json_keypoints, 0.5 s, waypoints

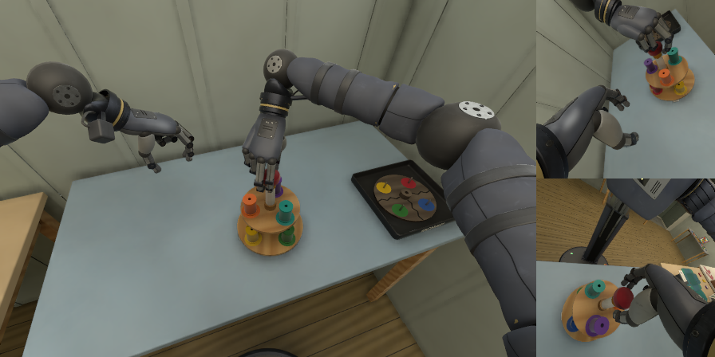R 495 -6 231, 0 1 -100, -95 32 1, 51, tips 15 14 125, 24 79 125, 7 80 126, -10 41 66, -22 39 60. L 515 214 261, 0 1 -100, -61 79 1, 54, tips 15 -12 124, 24 -81 126, 6 -81 126, -10 -40 66, -22 -39 60. Base. Head 0 48. Camera 130 0 630, 67 0 -74, 0 -100 0
{"right": {"points": [495.6, -7.4, 350.9, 528.8, -17.8, 230.7, 461.9, 5.0, 231.1], "thumb": [14.9, 13.9, 124.8], "index": [24.2, 79.2, 125.3], "middle": [6.6, 79.9, 125.6], "ring": [-10.1, 40.6, 65.7], "little": [-21.5, 39.3, 59.6]}, "left": {"points": [515.5, 212.9, 381.3, 492.6, 242.8, 261.5, 538.0, 184.4, 261.1], "thumb": [14.9, -12.1, 124.4], "index": [23.8, -81.2, 125.5], "middle": [6.4, -80.9, 125.7], "ring": [-9.8, -40.0, 66.1], "little": [-21.6, -38.8, 59.7]}, "base": [0.0, 0.0, 0.000], "head": [-0.001, 0.837]}

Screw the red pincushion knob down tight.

{"right": {"points": [495.7, -6.0, 351.7, 528.3, 8.9, 231.9, 463.8, -20.9, 231.6], "thumb": [14.8, 14.1, 124.8], "index": [24.2, 79.4, 125.3], "middle": [6.7, 80.1, 125.6], "ring": [-10.1, 40.5, 65.0], "little": [-21.3, 39.3, 59.6]}, "left": {"points": [515.1, 213.2, 381.5, 492.3, 242.9, 261.7, 537.6, 184.6, 261.4], "thumb": [15.0, -12.1, 124.4], "index": [23.8, -81.4, 125.5], "middle": [6.3, -80.5, 125.6], "ring": [-9.9, -40.2, 65.3], "little": [-21.5, -38.7, 59.8]}}
